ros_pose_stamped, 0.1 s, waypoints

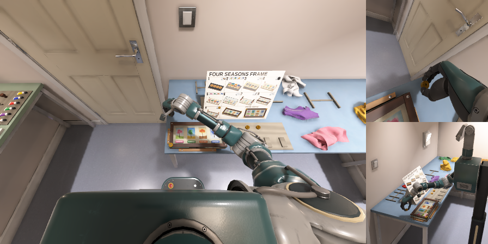R 511 79 864, 2 0 -100, 76 65 1, 17, tips 15 31 124, 24 61 125, 6 64 125, -10 41 57, -22 41 51. Base. Head 0 62. Camera 118 -3 1495, 47 0 -88, 0 -100 0
pose: {position: {x: 0.5112, y: 0.0788, z: 0.8641}, orientation: {x: 0.416, y: 0.909, z: 0.002, w: 0.010}}
gripper: {position: 0.0165}
thumb: {thumb_x: 0.0149, thumb_y: 0.0314, thumb_z: 0.1242}
index: {index_x: 0.0237, index_y: 0.0615, index_z: 0.1252}
middle: {middle_x: 0.0063, middle_y: 0.0642, middle_z: 0.1249}
ring: {ring_x: -0.0097, ring_y: 0.0410, ring_z: 0.0568}
little: {little_x: -0.0215, little_y: 0.0408, little_z: 0.0515}
base: {forward: 0.0000, left: 0.0000, turn_left: 0.000}
head: {pan: 0.001, tilt: 1.081}

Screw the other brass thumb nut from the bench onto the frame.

pose: {position: {x: 0.5035, y: 0.0773, z: 0.8645}, orientation: {x: 0.256, y: 0.967, z: 0.002, w: 0.005}}
gripper: {position: 0.0023}
thumb: {thumb_x: 0.0159, thumb_y: 0.0428, thumb_z: 0.1212}
index: {index_x: 0.0229, index_y: 0.0565, index_z: 0.1239}
middle: {middle_x: 0.0063, middle_y: 0.0578, middle_z: 0.1229}
ring: {ring_x: -0.0102, ring_y: 0.0425, ring_z: 0.0560}
little: {little_x: -0.0211, little_y: 0.0407, little_z: 0.0517}
base: {forward: 0.0003, left: 0.0000, turn_left: -0.001}
head: {pan: -0.006, tilt: 1.079}
